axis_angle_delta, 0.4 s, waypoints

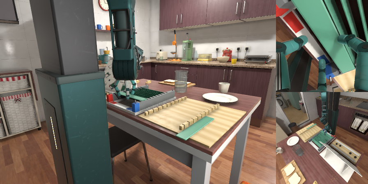R 263 245 77, 5 2 -100, 52 -85 1, 72, tips 0 -44 153, 40 23 153, -37 22 152. Base. Camera -252 -448 322, 64 73 -26, 75 -66 -2

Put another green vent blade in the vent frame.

position: 0.0 0.0 6.4; rotation: 0.57 0.82 -0.06 0.1; gripper: 7.1; thumb: 0.0 0.0 0.0; index: -0.2 -0.1 0.0; middle: 0.0 0.0 0.0
base: 0.0 0.0 0.0
